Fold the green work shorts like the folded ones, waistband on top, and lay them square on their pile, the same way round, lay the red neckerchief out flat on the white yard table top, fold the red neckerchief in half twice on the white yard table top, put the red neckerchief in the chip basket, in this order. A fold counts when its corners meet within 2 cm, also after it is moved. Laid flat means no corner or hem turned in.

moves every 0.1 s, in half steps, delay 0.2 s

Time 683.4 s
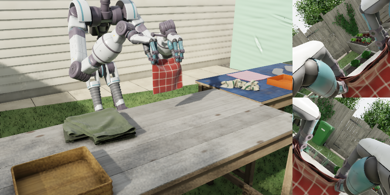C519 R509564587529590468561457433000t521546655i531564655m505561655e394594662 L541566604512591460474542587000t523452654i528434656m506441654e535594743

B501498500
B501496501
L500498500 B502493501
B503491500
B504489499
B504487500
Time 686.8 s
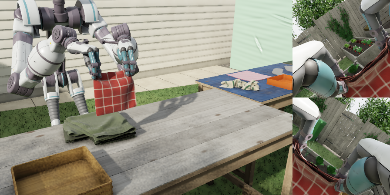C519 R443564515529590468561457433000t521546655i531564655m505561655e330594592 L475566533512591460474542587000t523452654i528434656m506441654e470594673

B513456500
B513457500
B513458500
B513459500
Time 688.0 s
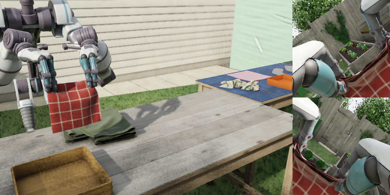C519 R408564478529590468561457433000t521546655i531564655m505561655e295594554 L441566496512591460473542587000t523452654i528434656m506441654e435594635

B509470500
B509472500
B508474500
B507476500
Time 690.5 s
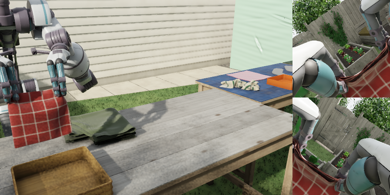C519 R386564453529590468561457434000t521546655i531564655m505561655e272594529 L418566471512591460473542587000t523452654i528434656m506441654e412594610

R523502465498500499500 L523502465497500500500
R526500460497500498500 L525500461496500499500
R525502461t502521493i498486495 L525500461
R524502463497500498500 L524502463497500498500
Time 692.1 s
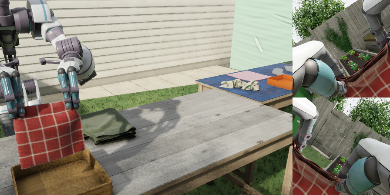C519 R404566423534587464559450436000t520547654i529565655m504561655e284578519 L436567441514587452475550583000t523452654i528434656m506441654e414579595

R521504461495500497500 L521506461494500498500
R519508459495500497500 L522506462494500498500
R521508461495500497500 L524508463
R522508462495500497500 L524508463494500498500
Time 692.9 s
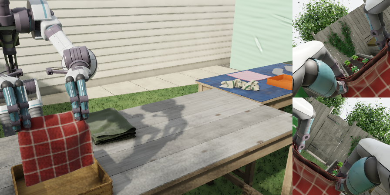C519 R414568408538583459556444439000t520548654i529565656m504560654e294569517 L446570426516583446476556580000t523452654i528434656m506441654e412569586

R518516461493500495500 L521518463492500497500
R517520466493500495500 L522520466492498497500
R516526470492500494500 L518528471491498496500
R513536475493500495500 L516536477492500497500
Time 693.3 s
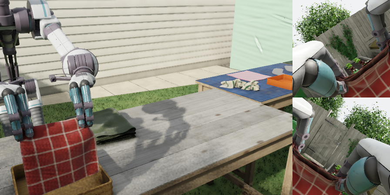C519 R418571400541580456554440441000t520548654i529565656m504560654e300563517 L450573418516580443477560577000t523452654i528434656m506441654e409562580

R509538480493500495500 L513540482492500497500
R506540485495500494500 L509540487494500498500
R502548494 L505546493494500498500
R497548500 L502546501
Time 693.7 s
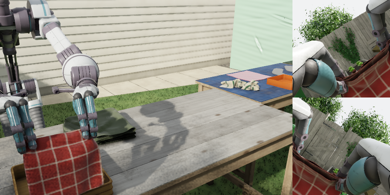C519 R421578395543577453552436444000t520548654i529565656m504560654e304559517 L453580413518577439478564574000t523452654i528434656m506441654e406557575

R495544507 L497546508
R491544513 L492544514
R490540517 L491540520
R485534524 L486534527
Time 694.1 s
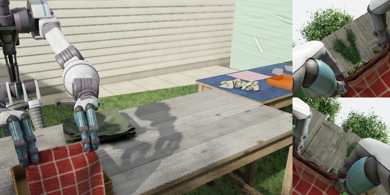C519 R421587395544576452551435444000t520548654i529565656m504560654e305561518 L452589413518575437478566572000t523452654i528434656m506441654e405558575

R482528532 L484528530503500500500
R480524535 L480524535
R480520535502500501500 L480520535
R480520535 L479522537
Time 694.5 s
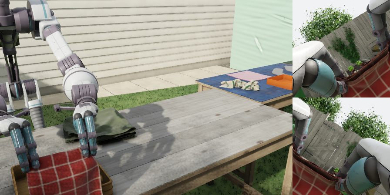C519 R418594401544576452551435444000t520548654i529565656m504560654e301571521 L450596418519576438479565573000t523452654i528434656m506441654e404569580

R480524535 L480522535502500501500
R480528535502500504500 L481524533503500502500
R481526533504500505500 L481524531504500501500
R482526532505500503500 L481526531506500502500
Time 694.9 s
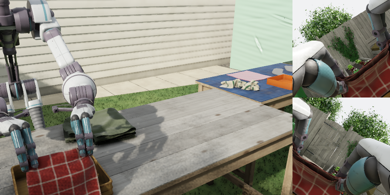C519 R414598408544577453552436443000t520548654i529565656m504560654e296582526 L446600426518577439478564574000t523452654i528434656m506441654e402581588

R481528531505500503500 L482528532506500502500
R484530530505500503500t505532487i500477490m503491496 L484526530506500502500
R484526530504500505500t504525491i500481493m503493497e476526513 L484528530506502502500
R485528528505500503500t503524491i500482493m502493497 L483524527506502502500
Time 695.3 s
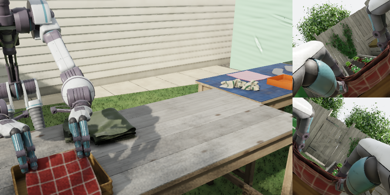C519 R410604414541579455553439441000t520548654i529565656m504560654e291590531 L442605432518579441477561576000t523452654i528434656m506441654e400589594

R485522524503500502500t503521493i500484494m501494497 L485522524504500501500
R490518517503500502500t503525491i499482493m500493496 L488516516504500501500
R494512513t502519494i499486495m500495497 L492514511
L497504505
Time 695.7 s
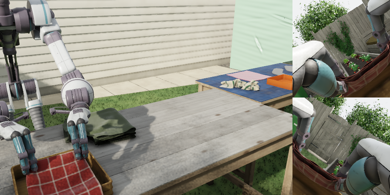C519 R407609420539581457555442440000t521547654i530565656m506561655e287595534 L439610438517581444477558578000t523452654i528434656m506441654e400594599

hold
hold
R500500500 L500500500
hold
hold
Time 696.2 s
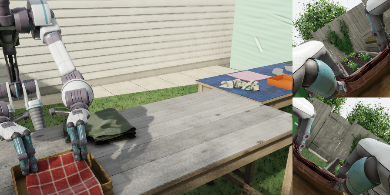C519 R406610421539582457555442440000t521547655i530565656m505561655e286596535 L438611439517582445477557579000t523452654i528434656m506441654e399596600

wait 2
R499504504502500501500 L499504504502500501500
R496510509503500502500 L496508509503500502500
R497516515504500505500 L495514514506500502500
R496518517505500506500 L494516518506500502500e505506513
R496516519505500506500 L494516518508500503500e507506515
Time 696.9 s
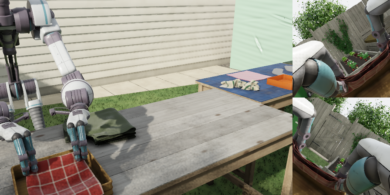C519 R406612422538583459556444439000t521547655i530565656m505561655e286597535 L438612440516583446476556579000t523452654i528434656m506441654e399596601

R494518518507500505500 L495520521508500503500e505508513
R493522520508498506500 L493520520509500501500e502510511
R493520517507498507500 L493520520509500501500e502508511
R493518517507500507500t502521493i499485494m501494497e490502497 L491518516509500504500e507502510
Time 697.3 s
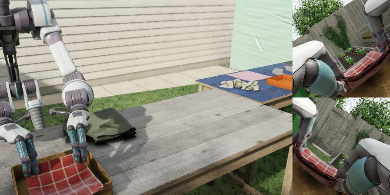C519 R405616426535586462558449437000t521547655i530565656m505561655e285598536 L436616444514586451476552582000t523452654i528434656m506441654e400598603

R493522517507500507500t502519494i499487495m501495498e486500495 L492522519509500504500e515500513
R493522517507500507500e483498490 L491518516510500503500e519496511
R493520517508500506500e483496490 L492518519510500503500e519496511
R491520516508500506500i499486495e487498494 L490518517512500504500e513496509
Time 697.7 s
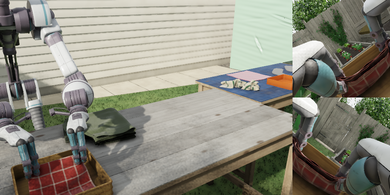C519 R403620430530589466561455435000t521548654i530565656m505561655e283599536 L435620448513589456475546585000t523452654i528434656m506441654e401599606

R491520516510500507500e492500497 L490520517511500505500
R491520516509500509500e496500499 L490518515511500505500
R491520516509500509500m501495497 L491520516512500504500
R491520516510500510500 L490520515512500504500
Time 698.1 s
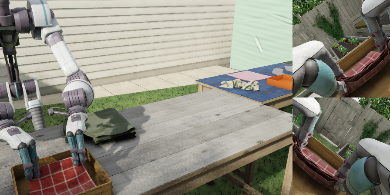C519 R401624433526592472562461432000t521547655i531565656m505561655e280599535 L433624451511592463473539588000t523452654i528434656m506441654e404599607

R491522516510500510500 L490520515512500504500
R494522513510500510500 L491520513512500504500
R496518509509500509500 L495514511512500504500
R498512506507500507500 L497510508510500503500
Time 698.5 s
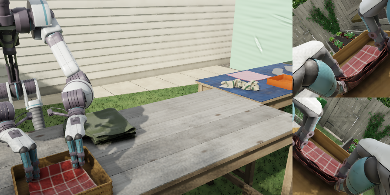C519 R399628437520595477564469430000t521547655i531565656m506561655e280598535 L431629455508595470472531591000t523452654i528433656m506441654e404599608

R499508504507500505500 L498508503509500501500
hold
R498500499502500501500
hold
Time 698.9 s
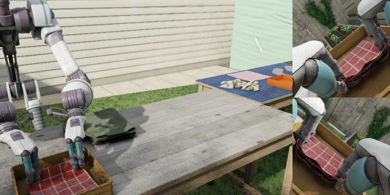C519 R399631438516597482566476429000t521547655i531565656m506561655e281598534 L430631456507597477472524593000t523452654i528433656m506441654e404598607

hold
hold
hold
hold
hold
R498500499
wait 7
R500502500 L502502501
R500504500498500499500 L502504501
R500506503 L502508501499502502500
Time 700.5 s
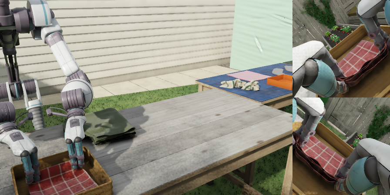C519 R398631438516597482566476429000t521547655i531565656m506561655e281597534 L430631456507597477472524593000t523452654i528433656m506441654e404598606

R500508503498500499500 L499508502497502500500
R502506501498500499500 L500508503
R500508500498500499500 L500508503
R500506500 L502506501
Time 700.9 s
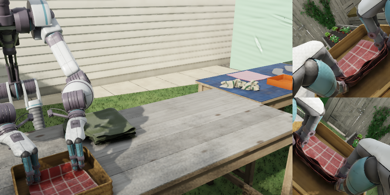C519 R398632438517597481566475429000t521547655i531565656m506561655e281598535 L430632456507597476473525593000t523452654i528433656m506441654e404598607

hold
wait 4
Rt501516494i498489496m500497498 L500500500498500499500t502470487i501520491m500506496
Rt501505497i499500499m500506499 L501498498t500486494i501504498m500495499
R500498500t500492499i499512500m500511499 Lt498506498i500488500m500483501
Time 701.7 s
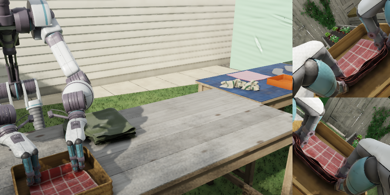C519 R399633438517597481566474429000t521547655i531565656m506561655e281598535 L430633457507597476473525593000t523452654i528433656m506441654e404599607

R501496498498502499500t500487499i500516499m500518500 L500496497t497514500i498488499m500485501
Rt500485500i499516499m500516501 L498498499t498517500i499486498m500483500
R500498500t500492500i500508499 L498496499t499511501i500492499m500490500
R499492502t500498500m500504500 L500492500t500504500i500497500m500494500
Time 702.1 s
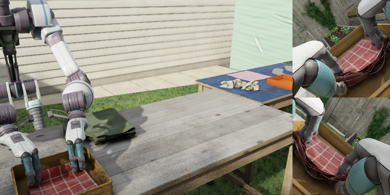C519 R399632438517597481565474429010t521542653i530573655m506572654e281599535 L430633456507597475473526593008t522455652i530425655m506428654e404599608

R499488502 L499488502t501500500
R499486502 L499486502
R498484503 L498484503
R497480508e487496491 L497480508
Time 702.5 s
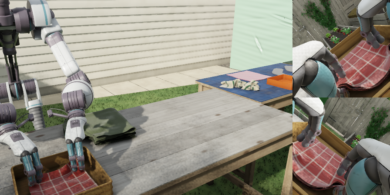C519 R398631438518596480565473429027t521534653i530581654m506582654e281599535 L430631456507597475473526593027t521466653i530418655m506418654e404598607

R495478511e480494486 L495478511
R494476513 L494476513
R494476513 L492474511
R492472514 L492472514
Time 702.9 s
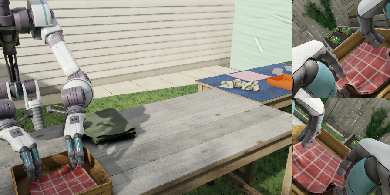C519 R398628439517596480565473429027t521535653i530581654m506582654e278598534 L429628458507597475473526593026t522466653i530419655m506418654e405599609

R490470517 L490470517
R489468519 L489468519
R488468521 L486468520
R488462521 L488464521
